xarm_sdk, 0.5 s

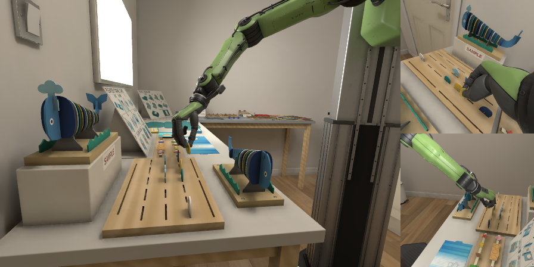R 271 -640 97, 24 19 -95, 67 -74 2, 0, tips 16 42 124, 21 56 125, 4 55 125, -10 40 66. Base. Camera 904 -457 250, -96 -22 -18, -23 97 3
arm.set_servo_cartesian([271.1, -640.0, 96.6, 179.0, -17.7, 42.3])
arm.set_gripper_position(0)
arm.move_thumb(15.7, 42.1, 123.7)
arm.move_index(20.9, 56.1, 125.0)
arm.move_middle(4.5, 55.0, 125.2)
arm.move_ring(-9.8, 40.3, 66.2)
base.move(0.0, 0.0, 0.0)

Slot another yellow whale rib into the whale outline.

arm.set_servo_cartesian([266.5, -570.4, 119.7, 176.8, -18.7, 80.6])
arm.move_thumb(16.5, 53.0, 119.8)
arm.move_index(21.1, 50.4, 122.7)
arm.move_middle(4.2, 51.2, 122.6)
arm.move_ring(-9.8, 40.3, 66.3)
